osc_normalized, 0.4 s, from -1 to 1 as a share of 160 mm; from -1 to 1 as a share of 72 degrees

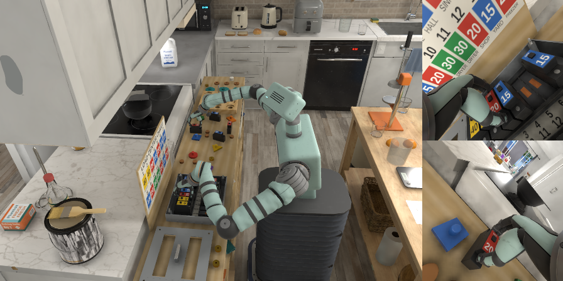R 575 -510 891, 0 0 -100, 100 -1 0, 43, tips 13 11 104, 18 67 105, 3 67 105. L 543 109 902, 1 1 -100, -100 3 -1, 43, tips 12 -12 104, 17 -67 105, 4 -67 105. Base. Camera 269 1187 2012, 10 -80 -58, -99 -9 -4

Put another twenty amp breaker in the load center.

[0.006, 0.002, 0.100, 0.000, 0.000, 0.000, 0.31, 0.000, 0.004, -0.006, 0.001, -0.010, -0.002, 0.000, -0.009, 0.004, 0.002, -0.001, -0.001, 0.000, 0.000, 0.000, 0.32, 0.000, 0.000, 0.000, 0.000, 0.000, 0.000, 0.000, 0.000, 0.000, 0.000, 0.000, 0.000]
